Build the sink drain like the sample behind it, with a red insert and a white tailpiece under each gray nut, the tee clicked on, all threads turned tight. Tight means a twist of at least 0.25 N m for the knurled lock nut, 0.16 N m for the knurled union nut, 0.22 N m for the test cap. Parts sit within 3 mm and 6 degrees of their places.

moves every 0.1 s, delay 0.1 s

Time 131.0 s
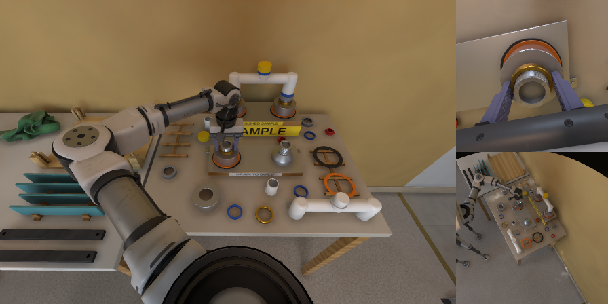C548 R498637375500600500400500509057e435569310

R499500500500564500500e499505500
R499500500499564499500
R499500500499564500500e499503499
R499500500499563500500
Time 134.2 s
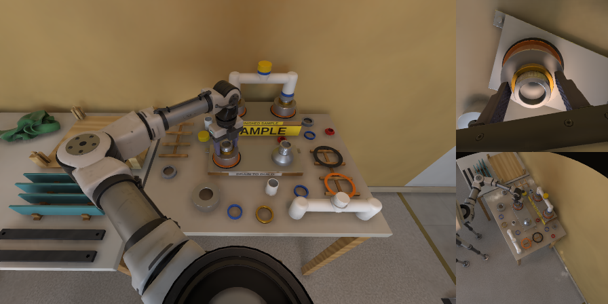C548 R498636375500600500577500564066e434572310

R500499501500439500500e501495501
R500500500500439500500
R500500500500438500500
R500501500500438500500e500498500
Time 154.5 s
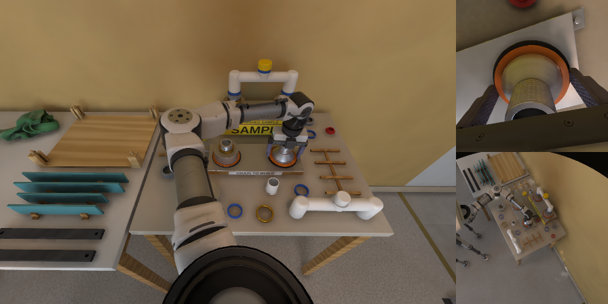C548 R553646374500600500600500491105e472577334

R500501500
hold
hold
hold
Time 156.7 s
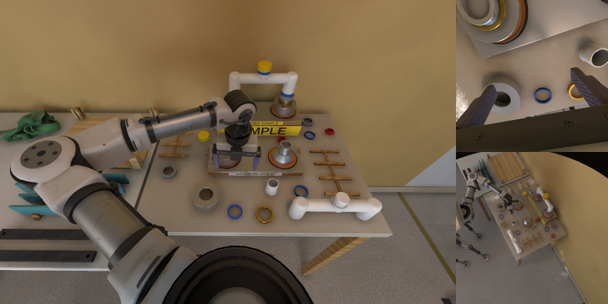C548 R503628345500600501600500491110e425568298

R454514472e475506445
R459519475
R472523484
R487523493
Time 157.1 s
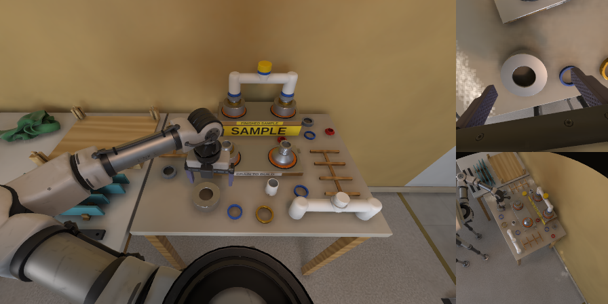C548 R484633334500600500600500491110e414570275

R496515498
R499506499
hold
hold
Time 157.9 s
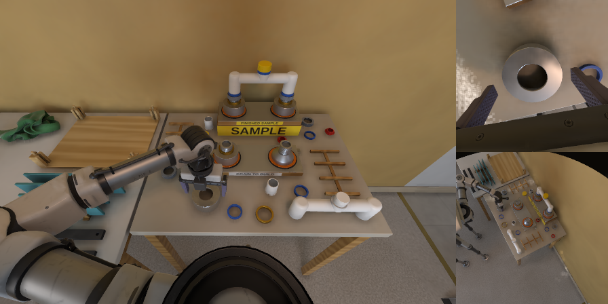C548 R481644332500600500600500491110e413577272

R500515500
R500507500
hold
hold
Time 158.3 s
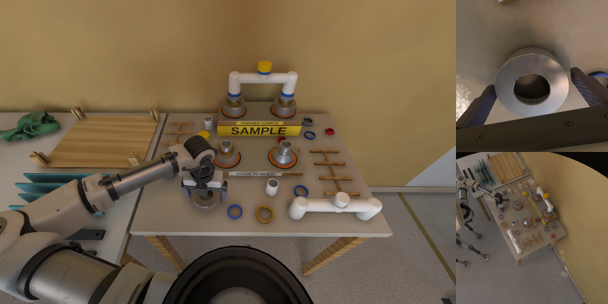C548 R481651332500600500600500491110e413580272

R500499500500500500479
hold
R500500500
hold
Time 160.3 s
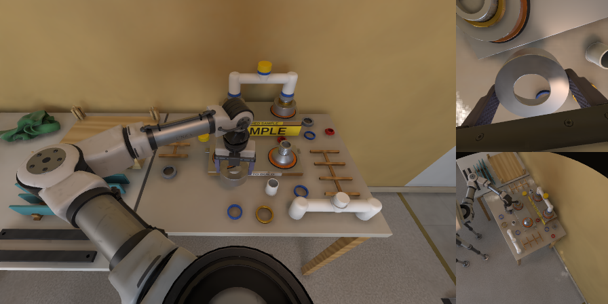C548 R507632347500600500600500491093e426572300

R545484527e538492540
R545484527e540491537
R544485527
R544485526
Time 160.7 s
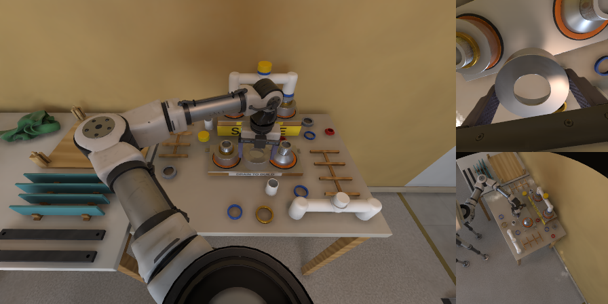C548 R525626358500600500600500491093e442568317

R545485526500500500500
R545488526e545493525
R543494526e543495521
R538502523e539500517
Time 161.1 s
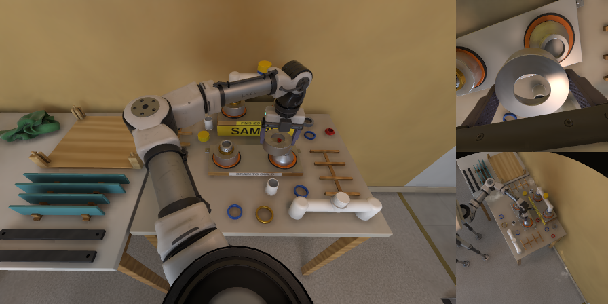C548 R544620369500600499600500491093e460566328

R525515515
R513526508
R504529503
R501526500
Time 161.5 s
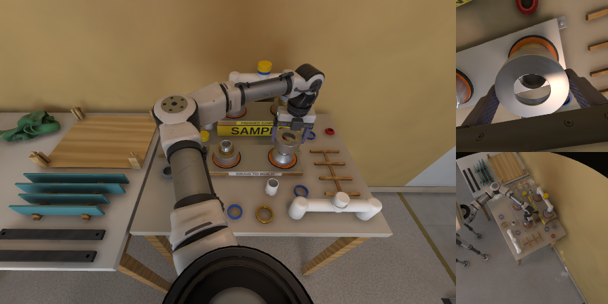C548 R553627374500600500600500491093e472568334

R499517499
R499508500
hold
R500500500
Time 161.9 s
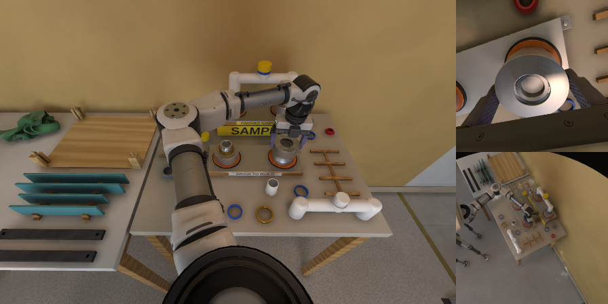C548 R553633374500600500600500491093e472573334

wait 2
R500501499e500498500
Re500498500
R501502500
R500502500
R500502500
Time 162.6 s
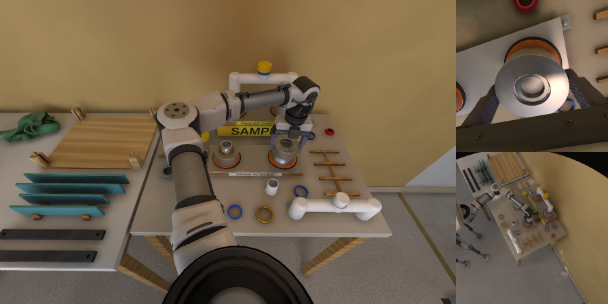C548 R553634374500600500600500491093e472573334

R500502500
R500502500
R500502500
hold
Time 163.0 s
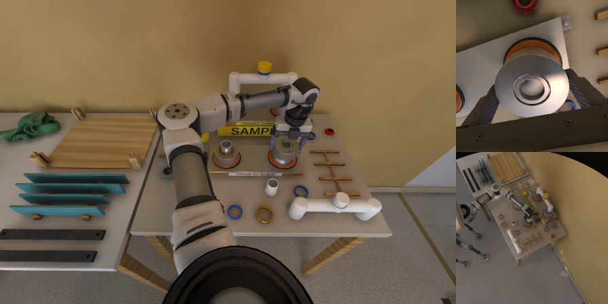C548 R553635374500600500600500491093e472574334

hold
hold
R500506500
R500513500
R500518500
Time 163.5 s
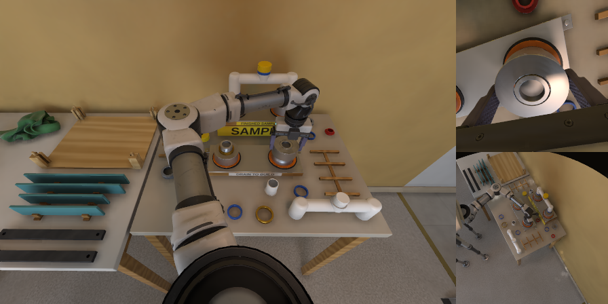C548 R553636374500600500600500491093e472574334

R500517500e500506500
R500511499
R500506500500500500513
hold
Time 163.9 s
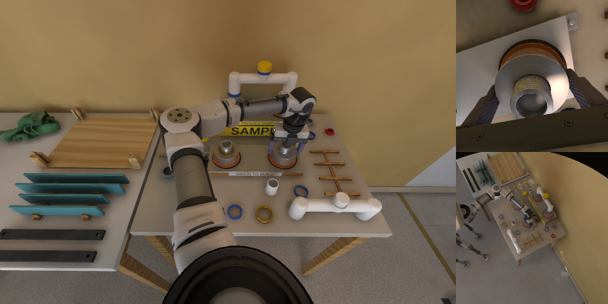C548 R553643374500600500600500491093e472577334

hold
hold
hold
hold
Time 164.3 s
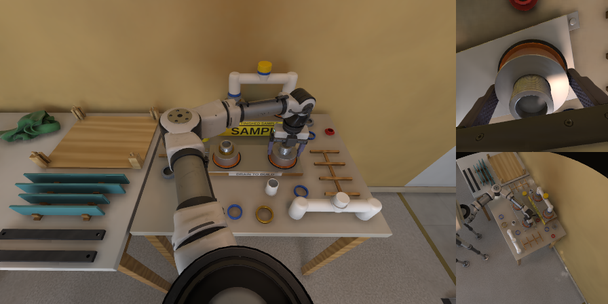C548 R553643374500600500600500491106e472577334

hold
hold
R500486500500499500468
R499471498500496500500
R496461491500485500500e492477496
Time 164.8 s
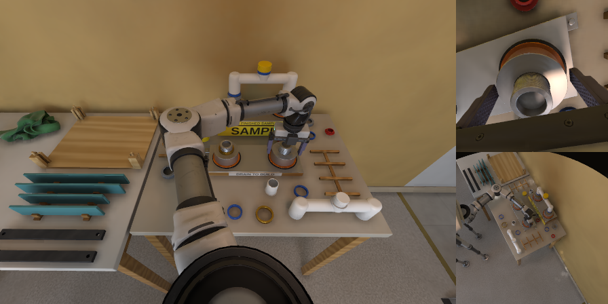C548 R553640374500600500600500492105e472577334

R492461480500473500500
R486472466500461500500
R480486454501452500500e467485484
R478500449500446500500e466487482
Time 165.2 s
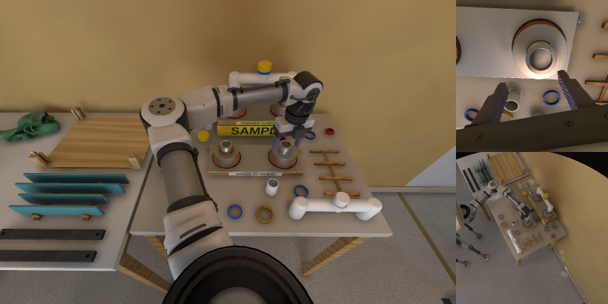C548 R548626361500600501591500542074e462567330

R478507449500444500500e469490482
R479512450500443499500e472495482
R480513451500442499500e474495482
R479515449499443499500e474495481
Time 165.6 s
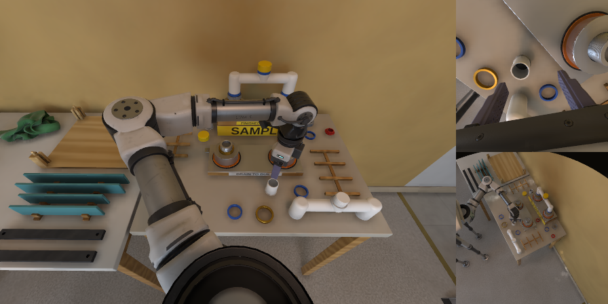C548 R540629343500600501542499591074e453564324

R479517449499445499500e476496481
R480523452499450500500e479501484
R483528457499457500500e483507488
R489530471499470500500e492511495
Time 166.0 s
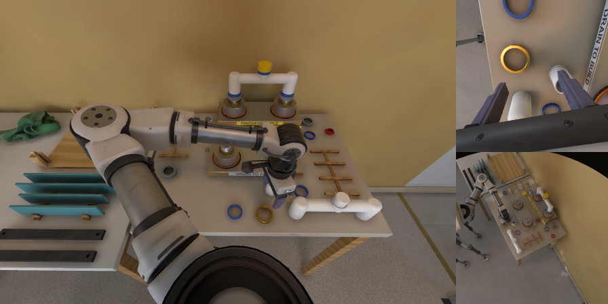C548 R531637323500600500470500595074e443562317

R495526485500483500500
R498517496500493500500
hold
R500500500
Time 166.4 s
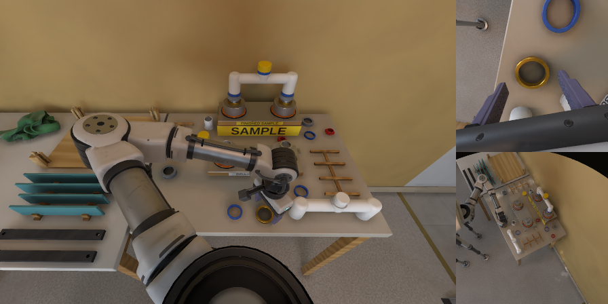C548 R529646318500600500449500586074e441567316

R500499500500500500500
R500501500
R500509500
R500518499
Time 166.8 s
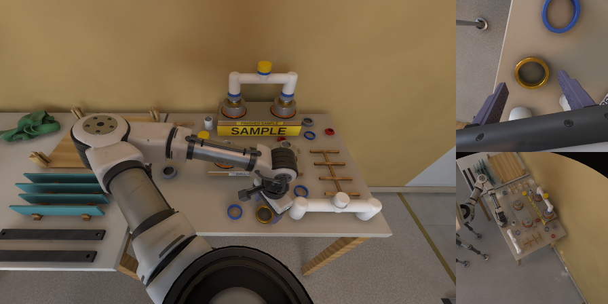C548 R529647318500600500449500586074e441567316

R500521500
R500518500
R500511500
R500505500
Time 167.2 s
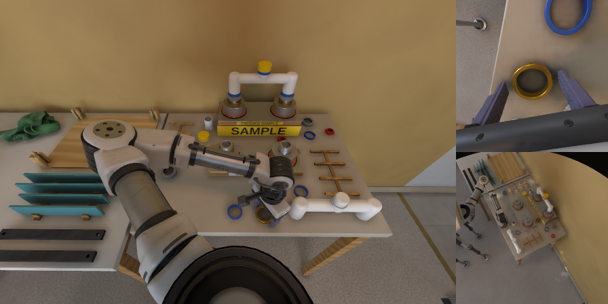C548 R529654317500600500449500586074e441572317

R500502500
hold
hold
R500500500500500500479
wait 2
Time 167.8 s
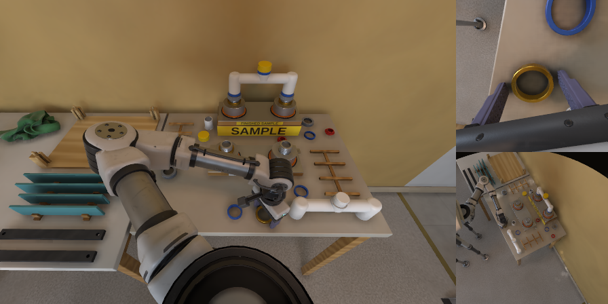C548 R529655317500600500449500586074e441573317

hold
hold
hold
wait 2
R500487501500497500500
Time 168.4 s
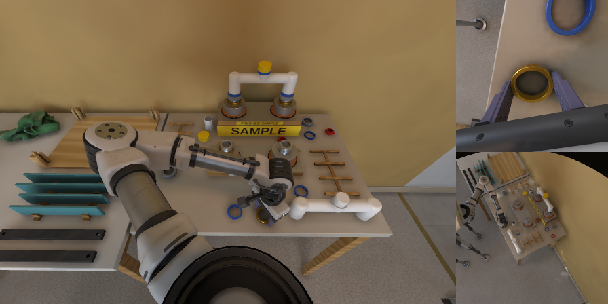C548 R529655317500600500449500586057e441573317

R502474505500491500500e499484498
R507466517500479500500e503481501
R512465529500467500500e510484506
R516468539499457500500e515487510
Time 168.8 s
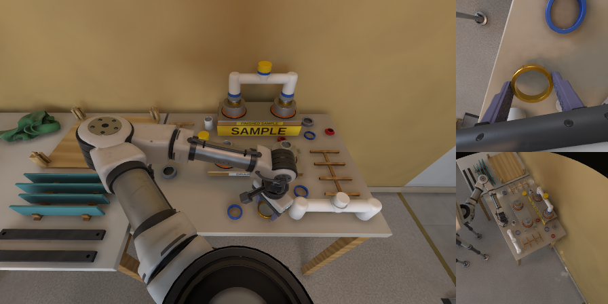C548 R530645322500600500433500574057e443566317

R518472544500451500500e519487513
R519477545500447500500e521489514
R518480544501445500500e521489513
R518482544501445500500e524488513
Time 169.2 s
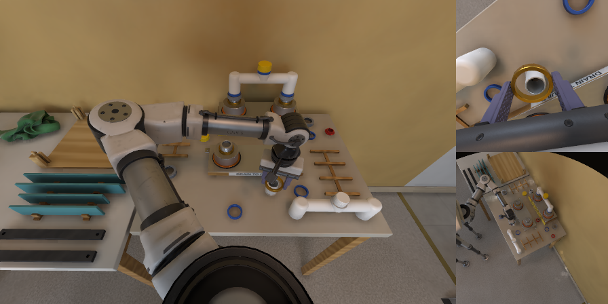C548 R537635337500600499403500522057e449563321

R519482544501446500500e525489513
R519482545500446500500e528488513
R519484547501447500500e529489512
R520488547501453500500e530493512
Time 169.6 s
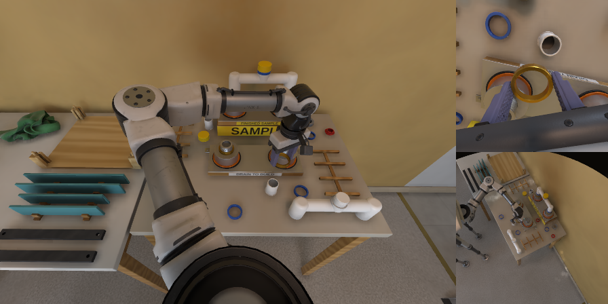C548 R545627355500600499415499448057e460558327

R519495543501462500500e530499512
R513505531501474500500e522503509
R507513517501485500500e512507506
R502512506500493500500e504506503
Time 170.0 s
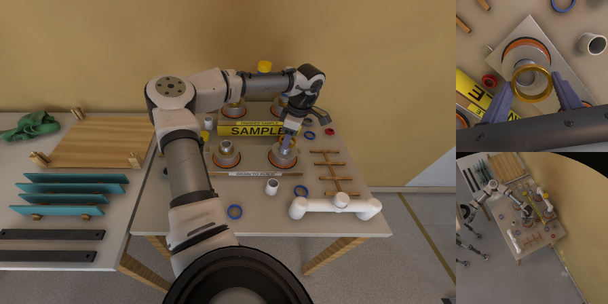C548 R552625372500600500455500411057e472557332

R501507502
hold
hold
hold
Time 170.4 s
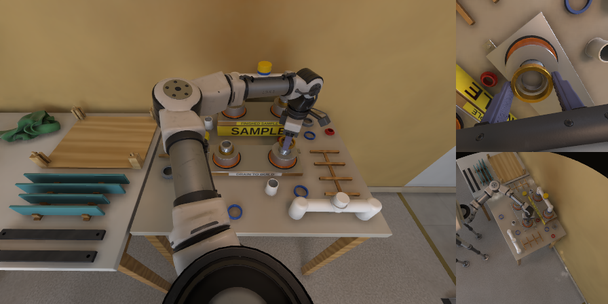C548 R553628374500600500461500408057e473559333

R499501499
R499502499
R499503500
R500502500
R500502500
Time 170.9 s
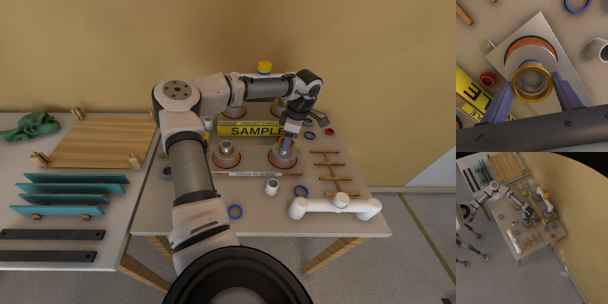C548 R553629374500600500461500408057e473559333

R500502500
R500502500
R500501500
hold
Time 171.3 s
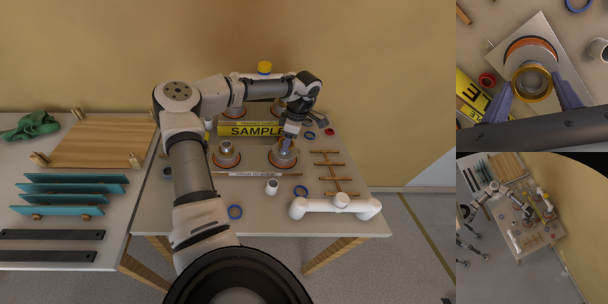C548 R553630374500600500461500408057e473560333

R500500500
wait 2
R500505500
R500510500
R500513500
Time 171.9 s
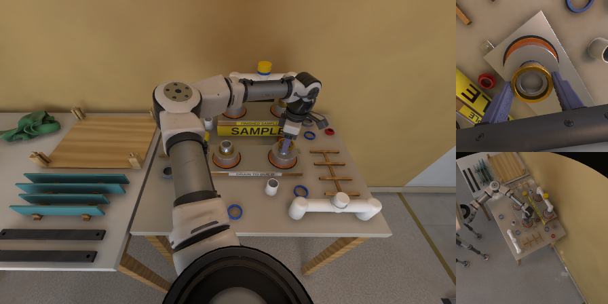C548 R553632374500600500461499408057e473560333

R500511500
R500509500
R500505499500504500500
R500502500500524500500e500501500
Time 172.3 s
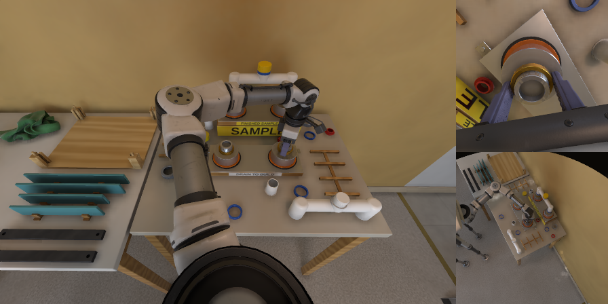C548 R553636374500600500460500408057e473563334

R500502500500545499500
R500502500500557499500e497507500
R500502499500560500500
R500502499500561500500e498505500
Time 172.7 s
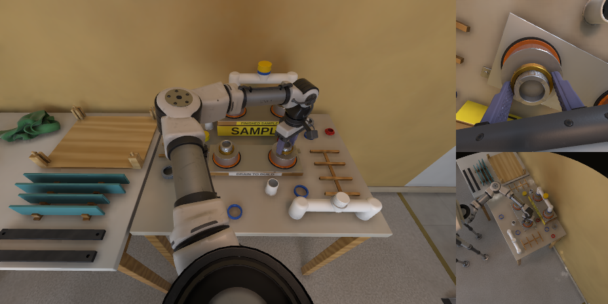C548 R553636374500600500415500448057e473564334

R500502499499561500500
R500502499499561500500e500506501
R500502499499560500500
R499501499499560500500e498506500
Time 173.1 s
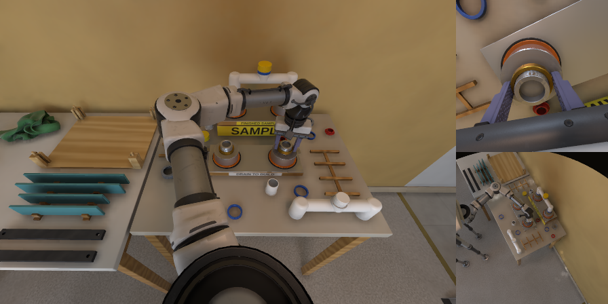C548 R553636374500600500405500530057e472567334

R499501499499561500500
R499501499499561500500e499504500
R499501500499560500500
R499501500499560500500e499504500
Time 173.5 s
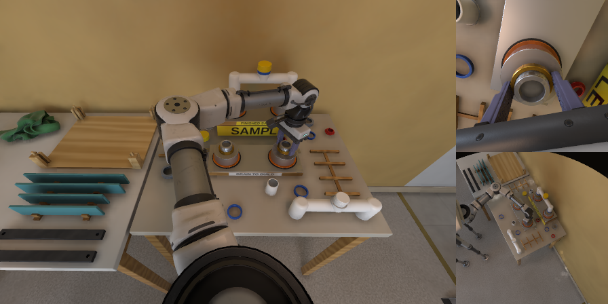C548 R553636374500600501459500591057e472569334

R499501500499561500500
R499501500499561500500e499505500
R499501500499560501500
R499501500499560501500e500502500
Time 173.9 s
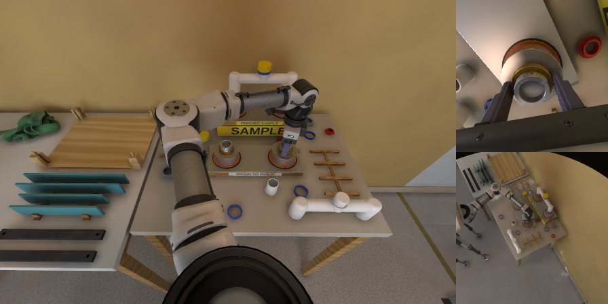C548 R553636374501600500542499591057e471571334

R499501500499560501500
R499501500499560501500e500503500
R499501500500559501500e500501500
R499501500500560501500
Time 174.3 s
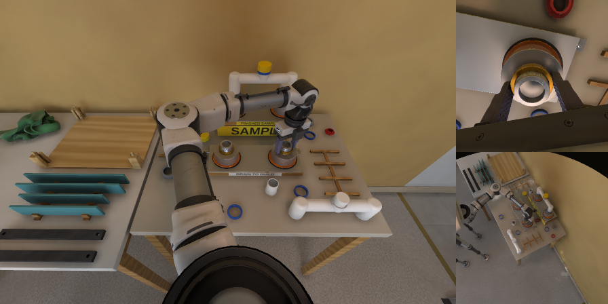C548 R553636374501600500596499529057e471573334

R499501500500560501500e502502501
R499501500499560501500
R499501500499557501510e500502500
R500501500500545501509
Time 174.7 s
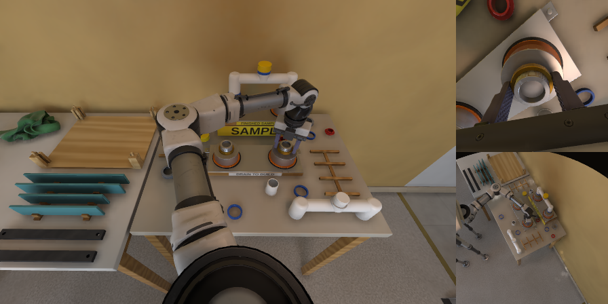C548 R553636374500600500580500440057e471575334

R500501500500531500500
R500501500500516500500
hold
hold
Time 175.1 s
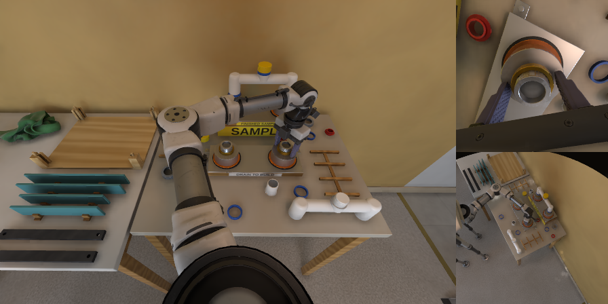C548 R553637374500600500560500420066e471576334

hold
R500500500
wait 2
R500500500500475500500e501494500
R500500500500450500500
